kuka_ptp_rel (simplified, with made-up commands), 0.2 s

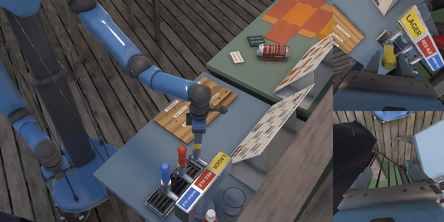R joints -7 9 104 0 -113 7, 478 -165 150, 0 0 -100, 0 100 0, 94. L joints 12 58 51 0 -110 -137, 706 346 326, 0 0 -100, 81 -58 0, 45. Torso joints 833. Base. Camera 1289 -133 1341, -56 33 -76, 54 84 -4

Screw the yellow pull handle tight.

R: PTP_REL {A1 0.03, A2 -0.05, A3 0.09, A4 0.01, A5 -0.02, A6 -0.03}
L: PTP_REL {A1 -0.14, A2 0.66, A3 3.78, A4 -0.45, A5 -2.72, A6 -0.95}
L: GRIP(85.3)
